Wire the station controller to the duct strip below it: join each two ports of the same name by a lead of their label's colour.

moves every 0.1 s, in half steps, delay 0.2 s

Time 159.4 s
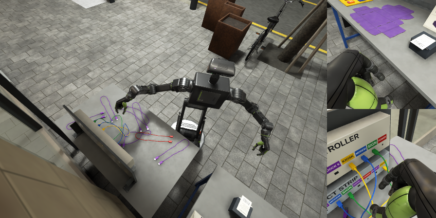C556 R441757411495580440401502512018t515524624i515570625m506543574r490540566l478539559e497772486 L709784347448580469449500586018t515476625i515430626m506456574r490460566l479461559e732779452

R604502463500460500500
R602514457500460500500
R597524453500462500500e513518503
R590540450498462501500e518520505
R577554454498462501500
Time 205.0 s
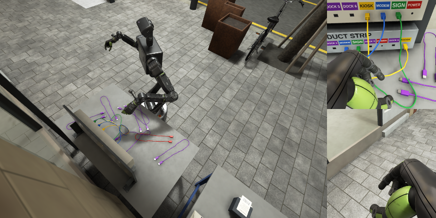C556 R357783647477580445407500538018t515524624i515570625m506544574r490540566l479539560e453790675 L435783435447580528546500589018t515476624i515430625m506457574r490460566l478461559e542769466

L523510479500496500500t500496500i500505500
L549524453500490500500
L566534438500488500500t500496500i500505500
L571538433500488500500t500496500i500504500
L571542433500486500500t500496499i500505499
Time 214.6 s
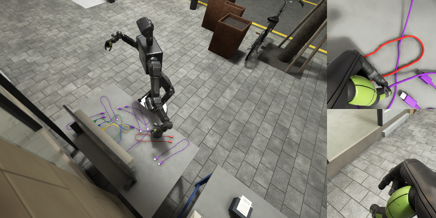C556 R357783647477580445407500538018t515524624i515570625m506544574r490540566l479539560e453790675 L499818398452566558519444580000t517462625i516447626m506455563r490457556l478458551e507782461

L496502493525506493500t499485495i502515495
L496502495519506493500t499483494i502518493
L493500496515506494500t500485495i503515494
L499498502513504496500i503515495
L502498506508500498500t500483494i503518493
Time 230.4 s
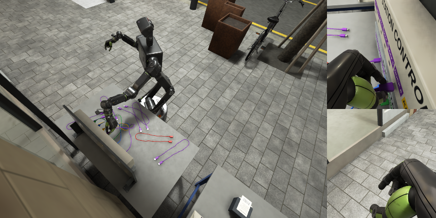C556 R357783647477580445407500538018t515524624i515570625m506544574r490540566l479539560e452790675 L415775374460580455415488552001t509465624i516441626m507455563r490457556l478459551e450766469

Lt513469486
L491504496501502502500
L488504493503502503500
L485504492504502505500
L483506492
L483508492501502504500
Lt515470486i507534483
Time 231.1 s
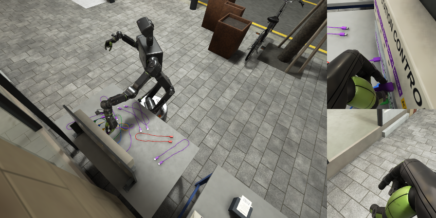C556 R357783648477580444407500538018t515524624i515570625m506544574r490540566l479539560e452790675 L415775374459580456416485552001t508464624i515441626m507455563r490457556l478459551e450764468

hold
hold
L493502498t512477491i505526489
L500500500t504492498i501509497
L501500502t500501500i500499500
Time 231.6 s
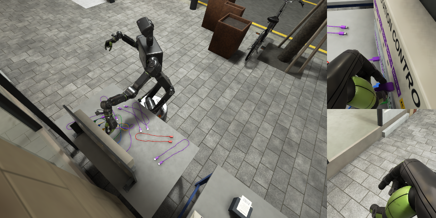C556 R357783648477580445408500538018t515524624i515570625m506544574r490540566l479539560e453790675 L415775373458579456416485552001t509464624i515441626m507455563r490457556l478459551e450764468

L501500502t500503500i500497500
L504502507492504500500t500505500i499496500
L510504514482508501500t503507500i499495499m500501505r500502504l500500503
L515506517475510501500t505504500i500496498m500501504l500501503
L516504514475510501500i500499499m500501508r500502507l501502506
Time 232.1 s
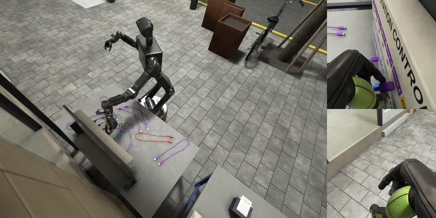C556 R356784647477580445408500538018t515524624i515570625m506544574r490540566l479539560e453790675 L415775375457577453418488556009t509469624i515435627m507455564r490457556l478459551e451771471

L514506515475510501500t503499501i500501500m500500505r500500504l500501503
L514504515477510500500i500502500r500500504
L509502510485506500500t501499500m499500502r500500502l500500502
Lm499500502r500500502
L502498499t501500500r500500502
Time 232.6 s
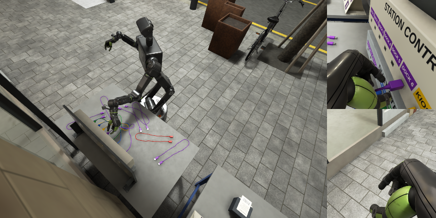C556 R357784647477580445408500538018t515524624i515570625m506544574r490540566l479539560e453790675 L418776378452566442423500564010t514471625i515435625m507456571r490459564l478460556e459784477

Lt501496500i501504500m500500503r500501502l501501502
Li500504500m500500502
L502498499t500495500i500504500
Lt500496500i500504500
Lt500496500i501504500
Li500505500
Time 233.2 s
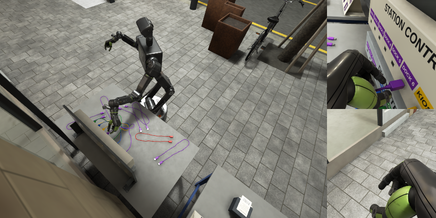C556 R357784647477580445408500538018t515524624i515570625m506544574r490540566l479539560e453790675 L418776378452566442423500564003t515466624i516439625m506457574r490460566l479461559e459784477

Lt501489496i502511496m500500499r500500499l500499499
Lt503475489i504524489m500500497r500500497l500499498
Lt503472487i505526487l501500497
Lt503476490i504523489m500500497r500500497l501499497
Lt502474488i504525487m500500497r500500497
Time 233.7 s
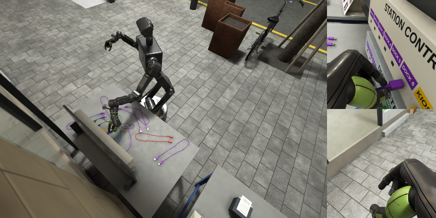C556 R357784647477580445408500538018t515524624i515570625m506544574r490540566l479539560e453790675 L418777378452566442423500564000t516461623i517445625m506457572r490460564l479461558e459784477

L497496497t502475489i504524488m500500497r500500497l501500498
L494496493t502478491i504522490m500500497r500500497l500500498
L490498492t502480492i503520491m500500497r500500497l500500498
L485500492t502481493i503519492m500500497l500500498
L480500489t502483494i503517493m500500497r500499497l500499498
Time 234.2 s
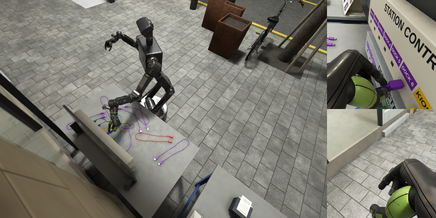C556 R357784647477580445407500538018t515524624i515570625m506544574r490540566l479539560e453790675 L418776378453566442423500563000t515460624i516445625m506456568r490460560l479460554e459783477

L478500487t502485494i499516493m500500497
L475498486t501486495i496513495
Lt503488496i499512495m500499498r500499499l500499499
Lt505490497i502511496
Lt505491497i502510496r499499499
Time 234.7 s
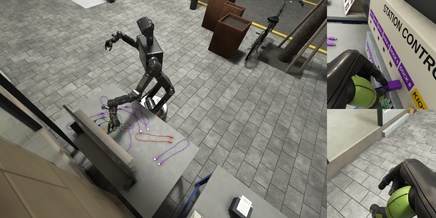C556 R357783648477580444407500538018t515524624i515570625m506544574r490540566l479539560e452790675 L417776377453566441422500562000t511460623i516444625m506456564r490459557l479459552e458782476

Lt505493498i502509497r499499499
L485506492
L493502496t505499499i501504498m500500502r500500501l500501501
L500500500t504509501i500494500m500500504r500501506l500501503
L500498500t503516501i499488500m500502508l501503506
L503496503t501516501i499487501m500501509r500501504l501502507
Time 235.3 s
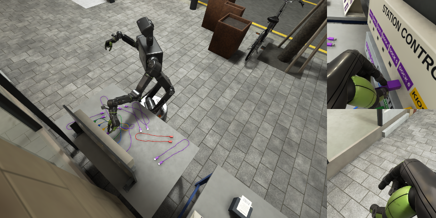C556 R357783647477580445408500538018t515524624i515570625m506544574r490540566l479539560e453790675 L417776377453566441422500563000t514461623i516443625m506455565r490459558l478459552e458783477

L514484519i499486501r500500502
L527474538500502500500t500504500i499494500m500500502r500500502
L537470552500514500500i500499500m500500501r500500502e525530516
L541474557502524499500i500502500m500500501r500500502l500500501e537534515
L538482556503532497500r500500502e541532512
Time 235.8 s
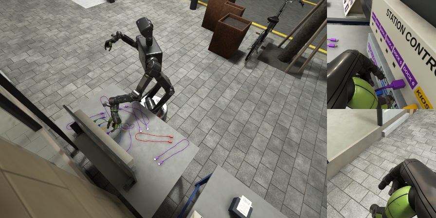C556 R356784647477580445408500538018t515524624i515570625m506544574r490540566l479539560e453790675 L421771385450566444425500567019t515476624i515428625m506457573r490459564l479461559e461787479

L533488553505538496500r500500502
L531494554505538496500
L529496554503538495500
L530498556503538495500
L529498554503538495500
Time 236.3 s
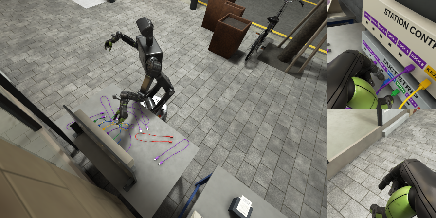C556 R357784647477580445408500538018t515524624i515570625m506544574r490540566l479539560e453790675 L428769399439569462447500585018t515477624i515430625m506457574r490459566l478461560e469793482

L527500555503538495500
L527502555503540495500
L526506555503538495500
L524508556503538495500e540512503
L522510556503538495500
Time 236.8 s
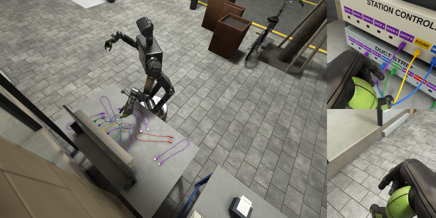C556 R357784647477580445408500538018t515524624i515570625m506544574r490540566l479539560e453790675 L435770416433574488484501599018t515477624i515430625m506457574r490459566l478461560e481799485

L521512554501538496500
L517516555501538496500
L513520555501538496500
L506528546498538494500e553510512
L495538535498538494500e558508509
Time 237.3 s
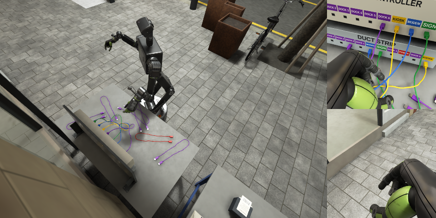C556 R357784647477580445408500538018t515524624i515570625m506544574r490540566l479539560e453790675 L440774431437577510515500599018t515477624i515430625m506457574r490459566l478461560e489802487

L481540507499536496500e534500495
L470534481499532498500
L476520480499520498500
hold
hold
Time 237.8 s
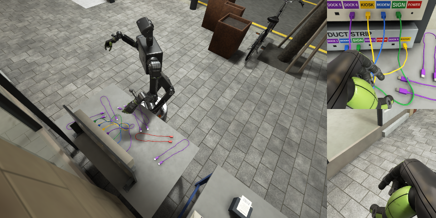C556 R357784647477580445408500538018t515524624i515570625m506544574r490540566l479539560e453790675 L436783435446580528546500589018t515477624i515430625m506457574r490459566l478461560e498803487

hold
L502498499
hold
B500502501
B500506506
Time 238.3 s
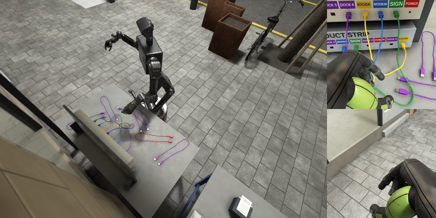C556 R357784647477580445408500538018t515524624i515570625m506544574r490540566l479539560e452790675 L435783435447580528547500589018t515477624i515430625m506457574r490459566l478461560e498802486

B500512512
B500518518
B499525524
B499532530
B499538536
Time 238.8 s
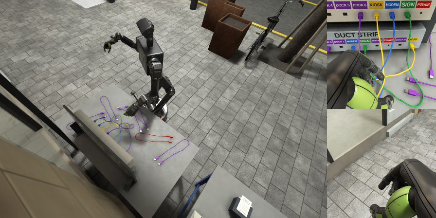C556 R356784637479580444406500534018t515524624i515570625m506544574r490540566l479539560e451790670 L443783428446580526543500590018t515477624i515430625m506457574r490459566l478461560e502802482

B498542541
B498547546
B497552551
B497556555
B497559558
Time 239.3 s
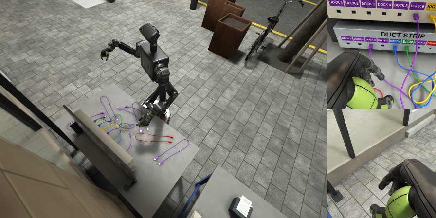C556 R358784591489580441402500518018t515524624i515570625m506544574r490540566l479539560e446790638 L479783399442580516527500596018t515477624i515430625m506457574r490459566l478461560e530802462

B497562561
B496565564
B495567565
B495569567
B495569568
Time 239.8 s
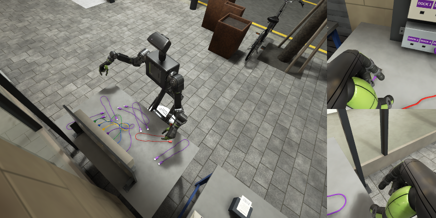C556 R373784530503580440400500495018t515524624i515570625m506544574r490540566l479539560e448790596 L534783371440580503504500600018t515477624i515430625m506457574r490459566l478461560e569802444

B496569568
B496568567
B496568566
B496566564
B496563562
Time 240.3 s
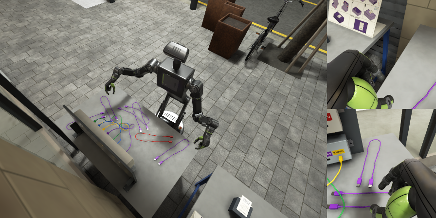C556 R402784475516580443404500472018t515524624i515570625m506544574r490540566l479539560e458790560 L595784356441580489482500598018t515477624i515430625m506457574r490459566l478461560e607802436

B496560560
B497557556
B497553551
B498549547
B498544543
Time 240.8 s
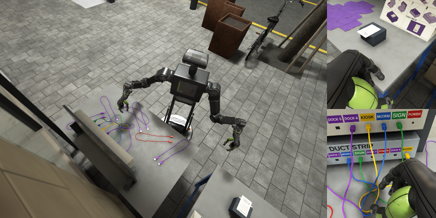C556 R445783425530580448413500450018t515524624i515570625m506544574r490540566l479539560e481790518 L661784356445580475459500591018t515477624i515430625m506457574r490459566l478461560e658802438

B499539538
B499533533
B499528527
B499521521
B500515515
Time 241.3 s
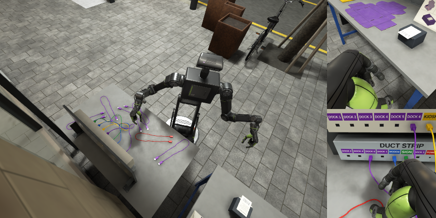C556 R472783403536580452420500440018t515524624i515570625m506544574r490540566l479539560e495790501 L695784363449580468447500585018t515477624i515430625m506457574r490459566l478461560e680802443

B500508508
hold
hold
hold
hold
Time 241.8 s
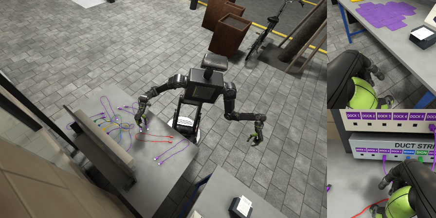C556 R480784398538580454422500437018t515524624i515570625m506544574r490540566l479539560e501790496 L704783366450580466444500583018t515477624i515430625m506457574r490459566l478461560e688802445

hold
R494514522500508500500
R484534546500518500500
R480552562500524500500
R478560564500526500500
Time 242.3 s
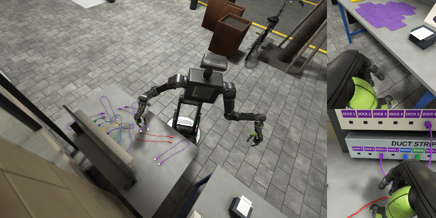C556 R478787402535580451419500442018t515524624i515570625m506544574r490540566l479539560e505792499 L704784366450580466444500583018t515477624i515430625m506457574r490459566l478461560e688802445

R479568560500528500500
R483574550500526500500
R488578539500516500500
R490578525
R494568510
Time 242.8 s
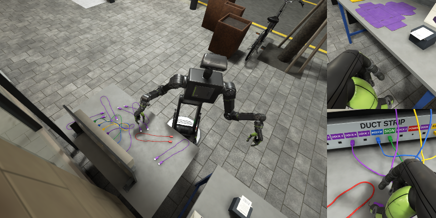C556 R473806417524580445408500460018t515524624i515570625m506544574r490540566l479539560e525799510 L704783366450580466444500583018t515477624i515430625m506457574r490459566l478461560e688802445

R500552500
R501530496
hold
hold
hold
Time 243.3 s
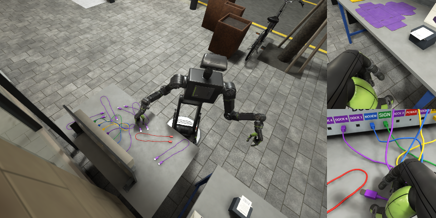C556 R472818418524580445408500460018t515524624i515570625m506544574r490540566l479539560e530800511 L704783366450580466444500583018t515477624i515430625m506457574r490459566l478461560e688802445

R493506483t500504500i499497500
R485518467
R486532473t501500500i500499500
R493540489t501507499i501494499m500500499l500500499
R499534498t500501500i500499500m500499500l500501500
R501520502t500510498i501491498m500500499r500500499l500500499
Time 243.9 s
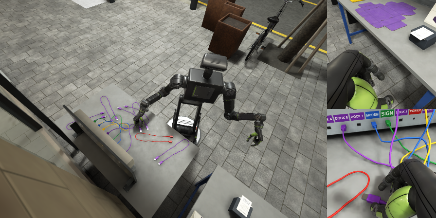C556 R470823413524580445408500460014t515526624i515568625m506544574r490540566l479539560e529801507 L704783366450580466444500583018t515477624i515430625m506457574r490459566l478461560e688802445

R501508502t500498501i500502501m500500501r500500501l500500501
hold
R500502500t499494501i499504501r500500501
Rt498494501
hold
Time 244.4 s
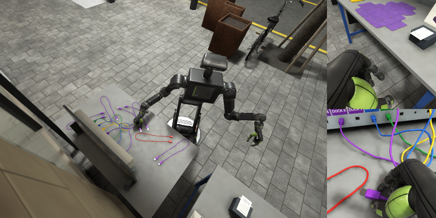C556 R470826413524580445408500460008t517531624i516565625m506543574r490540566l478539560e530802507 L704783366450580466444500583018t515477624i515430625m506457574r490459566l478461560e688802445

R500502500t497495501i499502501
R498500501500502500500t498503500i500497500
Rt498505500
Rt499506500i500495500
Rt499506499i500496500
Rt499505499i500496500
Rt499501500i500498500
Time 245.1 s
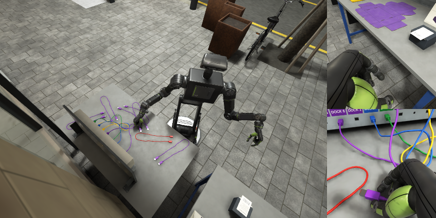C556 R470826413523580444408500461006t516532625i515562626m506543575r490540566l478539560e530802507 L704784366450580466444500583018t515477624i515430625m506457574r490459566l478461560e688802445

Rt500512496i502488496m500500498r500500498l500500498
Rt501523491i504477491m500500497r500500497l501500497
Rt503532486i506470485m500500497
Rt501523491i504477490m500500497r500500497l501501497
Rt500515495i502485495m500500497r500500497
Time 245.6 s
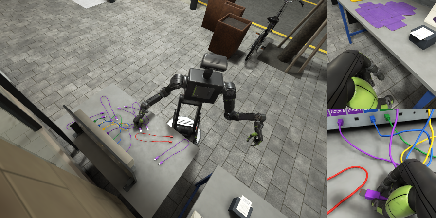C556 R469826413523580444408500461002t516535624i516560625m506544572r490540564l479539558e530802507 L704783366450580466444500583018t515477624i515430625m506457574r490459566l478461560e688802445

Rt500514496i501486495m500500497l501500498
Rt501515495i498484494m500500497r500500497l500500498
R500498500t501518493i502481492m500500497l500500498
Rt501521492i503478491m500500497r500501497l500500498
R500492500t501520493i503480492m500500497r500501497l500501498
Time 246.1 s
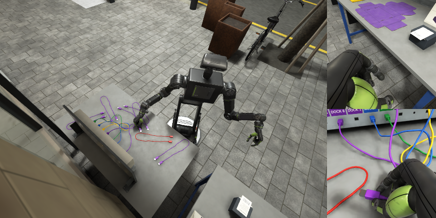C556 R469826413523580444408500461002t516535624i516560625m506544568r490540560l479540554e530802507 L704783366450580466444500583018t515477624i515430625m506457574r490459566l478461560e688802445

R500482500t501514495i503486495m500500497l500501498
R499468498m500500497r500501498
R499456498m500501498l500501499
R500450500i502486495r499501499l500501499
R500452500
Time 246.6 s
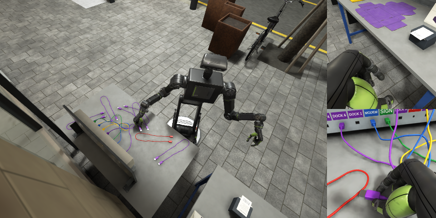C556 R469820413523580444408500461003t515534624i517560625m507544563r490542557l478541552e528801507 L704783366450580466444500583018t515477624i515430625m506457574r490459566l478461560e688802445

R500470500
R500488500
hold
hold
R495472489500512500500
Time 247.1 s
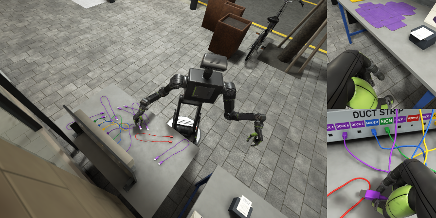C556 R470814413523580444408500461003t515534624i516560625m507545563r490542556l478542551e526801507 L704783366450580466444500583018t515477624i515430625m506457574r490459566l478461560e688802445

R491444475500526500500
R485432461500532500500t502516495i502485495r500501500
R480436451502534499500
R476442444502536499500t502519493i503482493
R473448441500536500500t501516495i502484494r500501499
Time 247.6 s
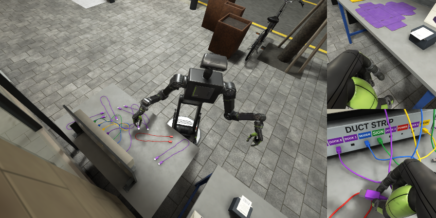C556 R466801406511580441402500482003t516535624i516560626m507545563r490542556l478542551e523803493 L704783366450580466444500583018t515477624i515430625m506457574r490459566l478461560e688802445

R468458436500536500500t501514496i502485495
R465470433500536500500i502486495
R464486429500536500500t502514495e484482405
R462502430500536500500e490478411
R461518432500536500500t502517494i502483494e500478417
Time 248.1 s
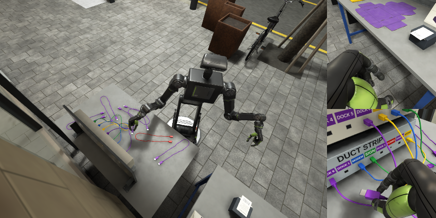C556 R457792388491580441401500516003t515535624i516560626m507545563r490543556l478542551e517801466 L704784366450580466444500583018t515477624i515430625m506457574r490459566l478461560e688802445

R462532436500536500500t502520492i503480492e508478423
R466544443501536502500t503523491i504477490e512478430
R467554449501536502500t503526489i505474488e511476435
R471562454500536500500t503528488i505472487e510474437
R475564461499534498500t504530487i506471486
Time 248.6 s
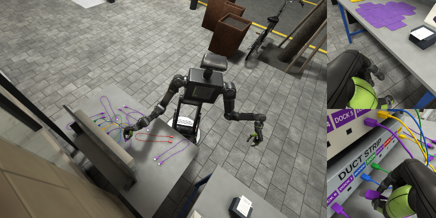C556 R446801371471580448412500548002t516535624i516560625m507545563r490543556l478542551e518795446 L704784366450580466444500583018t515477624i515430625m506457574r490459566l478461560e688802445

R481558470500528500500
R486544479500520500500
R493524489500512500500
R498506499t503526488i505473488
Rt502518493i503481493m500501499
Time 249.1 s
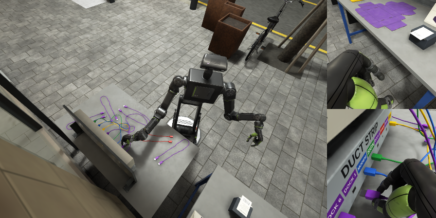C556 R440814364460580456425500566002t516535624i516560625m507545563r490543556l478542551e519788434 L704784366450580466444500583018t515477624i515430625m506457574r490459566l478461560e688802445

Rt501513495i502486495
hold
hold
hold
R501498504
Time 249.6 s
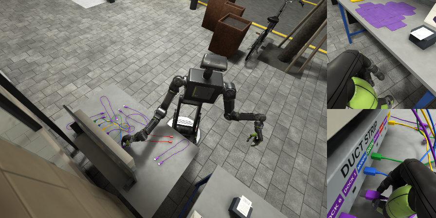C556 R440815364460580456425500566003t515535624i516560625m507546562r490543556l478542551e519788434 L704784366450580466444500583018t515477624i515430625m506457574r490459566l478461560e688802445

hold
hold
hold
R493500498499504502500
R488500493497506505500
R487498491
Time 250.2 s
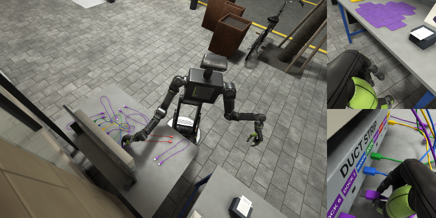C556 R440815364459580456426499567003t515535624i516560625m507546562r490543556l478542551e519787433 L704784366450580466444500583018t515477624i515430625m506457574r490459566l478461560e688802445

R492498494498502501500
R497496497
hold
R501498502
hold
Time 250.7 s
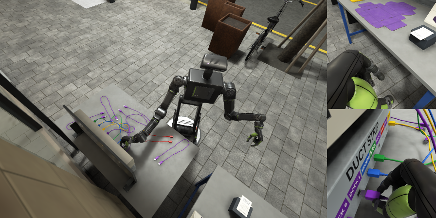C556 R438815362457579456427499569003t515535624i516560625m507546562r490543556l478542551e518785431 L704784366450580466444500583018t515477624i515430625m506457574r490459566l478461560e688802445

hold
R498498501502502499500
R498498499
R497498497
R496498495
R495496495
R495498495
